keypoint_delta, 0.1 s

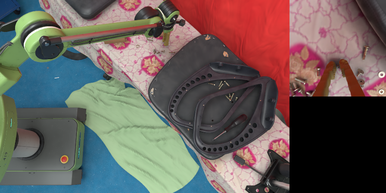R 83 1081 617, 2 100 0, 30 0 -95, 8. Camera 1103, -3 96 27, 100 3 0

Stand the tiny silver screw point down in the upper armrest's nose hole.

R500504501499501504501500495
